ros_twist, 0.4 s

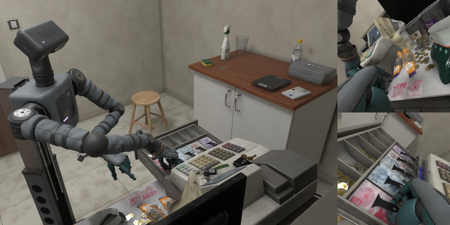R 509 53 87, 0 0 -100, 74 67 0, 3, tips 15 32 124, 16 57 125, 6 43 74, -10 41 66, -21 39 59. L 327 -34 77, 35 -12 -93, -88 31 -37, 72, tips 15 12 123, 15 -105 124, 6 -43 75, -10 -40 66, -21 -39 59. Camera 696 -899 922, -15 85 -50, 99 15 -4

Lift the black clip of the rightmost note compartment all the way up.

right_twist: {linear: {x: 0.001, y: -0.001, z: 0.000}, angular: {x: 0.00, y: 0.00, z: 0.00}}
right_gripper: {position: 0.000}
right_thumb: {thumb_x: 0.004, thumb_y: 0.034, thumb_z: -0.017}
right_index: {index_x: 0.007, index_y: -0.031, index_z: -0.015}
right_middle: {middle_x: 0.000, middle_y: 0.000, middle_z: -0.009}
right_ring: {ring_x: 0.000, ring_y: 0.000, ring_z: -0.007}
right_little: {little_x: 0.002, little_y: 0.003, little_z: -0.005}
left_twist: {linear: {x: 0.000, y: 0.000, z: 0.000}, angular: {x: 0.00, y: 0.00, z: 0.00}}
left_gripper: {position: 0.072}
left_thumb: {thumb_x: 0.000, thumb_y: 0.000, thumb_z: 0.000}
left_index: {index_x: 0.000, index_y: 0.000, index_z: 0.000}
left_middle: {middle_x: 0.000, middle_y: 0.000, middle_z: 0.000}
left_ring: {ring_x: 0.000, ring_y: 0.000, ring_z: 0.000}
left_little: {little_x: 0.000, little_y: 0.000, little_z: 0.000}
